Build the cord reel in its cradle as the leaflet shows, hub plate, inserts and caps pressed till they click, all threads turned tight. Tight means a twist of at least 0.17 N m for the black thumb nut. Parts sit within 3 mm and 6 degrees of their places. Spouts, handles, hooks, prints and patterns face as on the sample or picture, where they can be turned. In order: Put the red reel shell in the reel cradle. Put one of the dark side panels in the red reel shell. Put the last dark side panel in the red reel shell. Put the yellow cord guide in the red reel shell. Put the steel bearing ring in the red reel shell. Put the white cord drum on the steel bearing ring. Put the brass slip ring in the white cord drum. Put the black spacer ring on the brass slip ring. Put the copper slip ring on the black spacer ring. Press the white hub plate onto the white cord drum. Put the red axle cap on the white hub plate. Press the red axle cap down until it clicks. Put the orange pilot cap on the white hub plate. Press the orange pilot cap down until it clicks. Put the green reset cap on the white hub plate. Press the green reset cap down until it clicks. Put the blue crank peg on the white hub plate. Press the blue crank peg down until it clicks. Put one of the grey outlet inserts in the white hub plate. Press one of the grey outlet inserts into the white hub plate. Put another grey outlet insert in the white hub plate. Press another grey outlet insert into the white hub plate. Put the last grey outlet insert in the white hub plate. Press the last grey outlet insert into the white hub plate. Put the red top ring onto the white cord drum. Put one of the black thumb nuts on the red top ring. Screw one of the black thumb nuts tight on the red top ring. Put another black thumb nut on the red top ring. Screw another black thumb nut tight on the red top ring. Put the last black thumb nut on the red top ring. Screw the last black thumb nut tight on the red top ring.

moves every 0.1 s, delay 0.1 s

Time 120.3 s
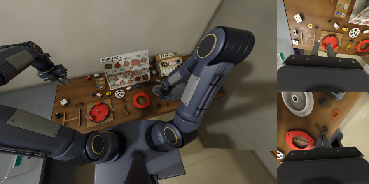C560 R541672329500600500578500438003e553539306 L385620332500600500594500533026e412535263

R451498496500482501500
R452498496500482501500
R451498496500481501500
R452499496500481501500
R451499496500481500500
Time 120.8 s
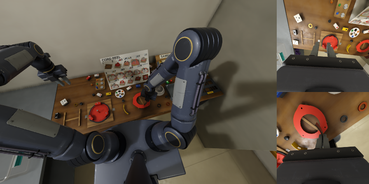C560 R514671327500600500595500469003e536540308 L385620332500600500594500533026e412535263

R451498496500482500500
R450498496501482501500
R451498496500481501500e478510505
R452498497500481500500e479512507
R452499497500482501500
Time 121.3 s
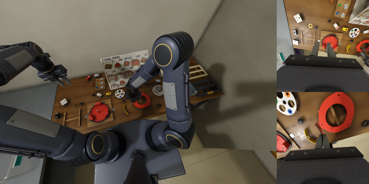C560 R487671325500600500600500504003e522544309 L385620332500600500594500533026e412535263

R452499496500482501500
R452498496500482500500
R453498496500482500500
R452498496500481501500
R452498497501482501500
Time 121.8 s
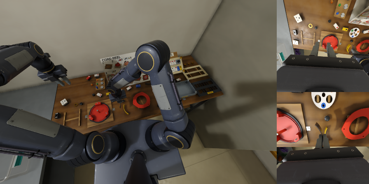C560 R460670323501600500592500539003e509552311 L385620332500600500594500533026e412535263

R454498497501482501500
R461499496500485501500
R469499497500488500500
R480499498500489500500
R489500499500491501500
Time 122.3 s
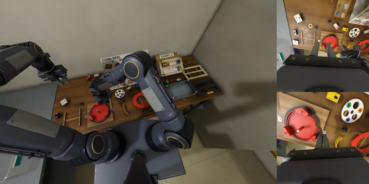C560 R437670322500600500576500565003e497562311 L385620332500600500594500533026e412535263

R491502500500495501500
R489505499500497500500
R490512498
R493517499
R498514499
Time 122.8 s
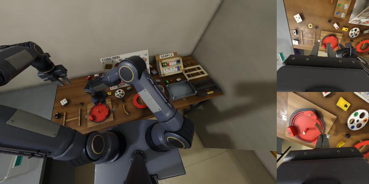C560 R430673322500600500569500572003e492567312 L385620332500600500594500533026e412535263

R500509499
R501505499
R501504499
hold
R502501499
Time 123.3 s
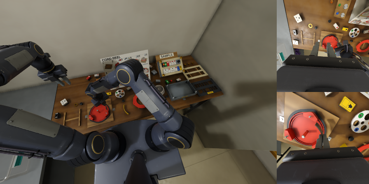C560 R429678321500600500569500572003e490571312 L385620332500600500594500533026e412535263

hold
R501499500
hold
hold
hold
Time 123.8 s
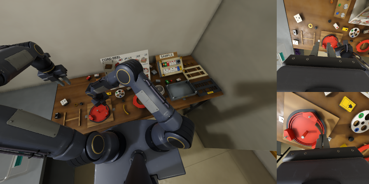C560 R429679322500600500570500572003e490571312 L385620332500600500594500533026e412535263

hold
hold
R502499499
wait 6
R501500501
R500501502
R500502502500501500500
R500503500
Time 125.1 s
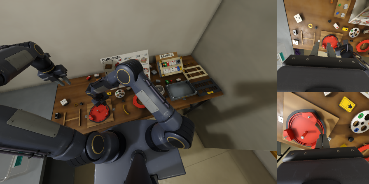C560 R429679322500600500570500572003e490571312 L385620332500600500594500533026e412535263

R501505500
R501508499
R501511499
R501511499
R501509499
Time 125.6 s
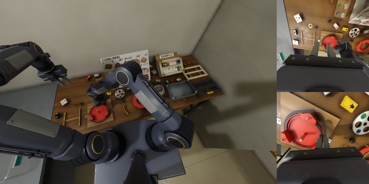C560 R429683322500600500570500571003e488574313 L385620332500600500594500533026e412535263

R500507499
R500505499
R501503499
R501502499
R501502499e501503503
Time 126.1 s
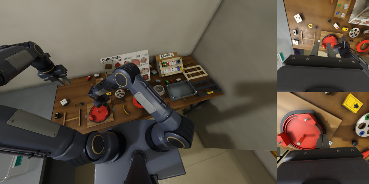C560 R429687322500600500570500571003e487576313 L385620332500600500594500533026e412535263

Re501503503
R500500498
hold
R499499497
R500500499
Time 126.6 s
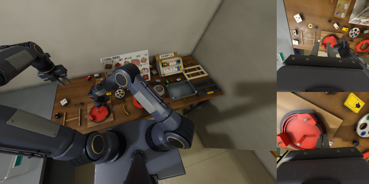C560 R428688322500600500570500571003e487577314 L385620332500600500594500533026e412535263

R501501499
R502502499500500501500
R502503500
hold
hold
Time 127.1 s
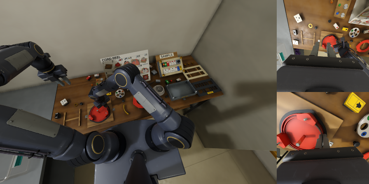C560 R428689322500600500570500571003e486578314 L385620332500600500594500533026e412535263

hold
R501500499500500500513
hold
hold
hold
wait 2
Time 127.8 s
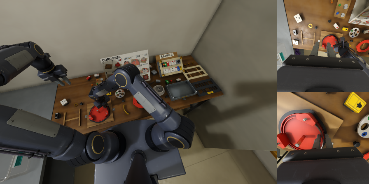C560 R429689322500600500570500571016e486578314 L385620332500600500594500533026e412535263

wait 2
R501493499
R501485499
R501473499
R502464500
R507463501
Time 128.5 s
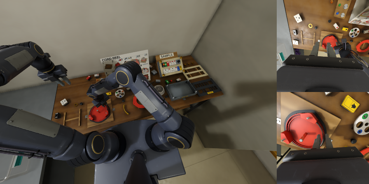C560 R429681322500600500570500571016e488574313 L385620332500600500594500533026e412535263

R513468502
R517478504500502500500
R520486505500504500500
R529487508500506500500
R539485510500507500500
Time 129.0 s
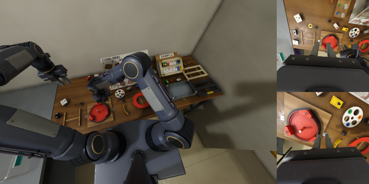C560 R437668324500600500573500568016e497563313 L385620332500600500594500533026e412535263

R546484512500507499500
R549483513500508500500
R550482513500508500500e541479502
R550482513500508500500e541482500
R550482513500508499500e540483497
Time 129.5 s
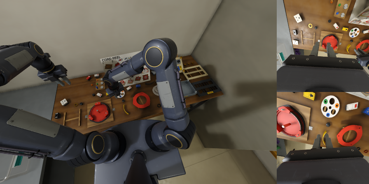C560 R462659331499600500582500557016e516550314 L385620332500600500594500533026e412535263

R549483513500507499500
R550482514500507500500
R549483513500508500500
R550483513500508499500
R550482513500508499500
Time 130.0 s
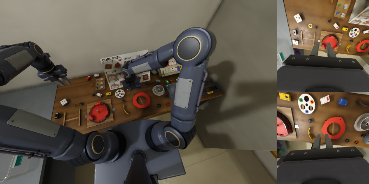C560 R488650339500600500590500545016e538541310 L385620332500600500594500533026e412535263

R550482513500508500500
R549483513500508500500
R549483513500508500500
R548483512500507499500
R550482513500507499500
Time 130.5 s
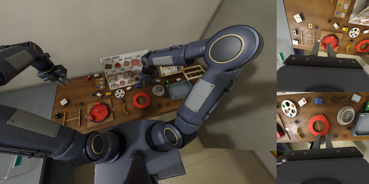C560 R515640347499600500595500531016e556536300 L385620332500600500594500533026e412535263

R549483513500508500500
R549483513500508500500
R548483513500508500500
R549482514500508500500
R548483513500507499500
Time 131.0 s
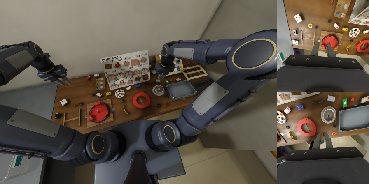C560 R541631354499600500599501516016e566535291 L385620332500600500594500533026e412535263

R549482513500508499500
R548483512500508500500
R545484511500507500500
R539486510501506499500
R527490507501504499500
